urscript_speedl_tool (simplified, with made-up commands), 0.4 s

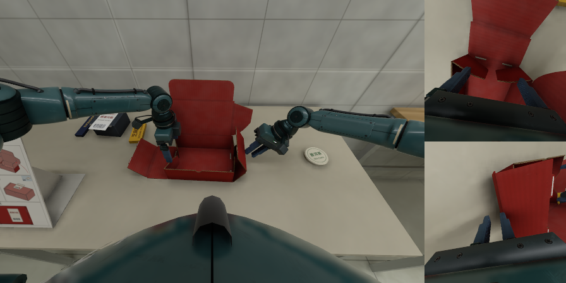R 146 493 390, -55 83 4, -83 -55 5, 22. L -150 481 406, 1 100 0, 3 0 100, 103. Base. Head 0 48. Camera 570, 0 74 67, 100 0 0

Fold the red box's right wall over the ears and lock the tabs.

right: speedl(in_tool([0.001, 0.024, 0.001, -0.07, 0.00, 0.00]), a=5)
right: rq_move(172)
left: speedl(in_tool([0.000, 0.000, 0.000, 0.00, 0.00, 0.00]), a=5)
left: rq_move(14)
set_base([0.000, 0.000, 0.000])
set_head([0.00, 0.00])
